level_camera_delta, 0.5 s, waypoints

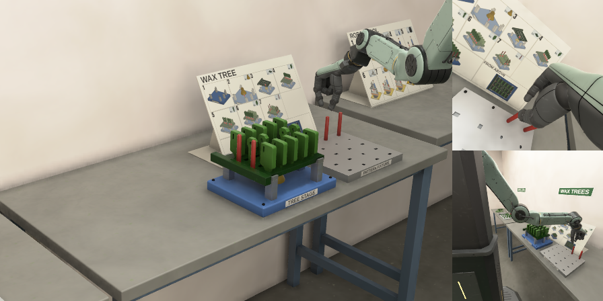R 337 732 2201, -4 100 4, -65 -5 75, 10, tips 19 36 149, 21 77 150, 8 53 89, -13 49 79. Base. Camera 863, 1 38 93, 100 -2 0

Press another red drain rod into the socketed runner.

R507554511501501499500t500500500i500500500m500500499r500500500 B500500500
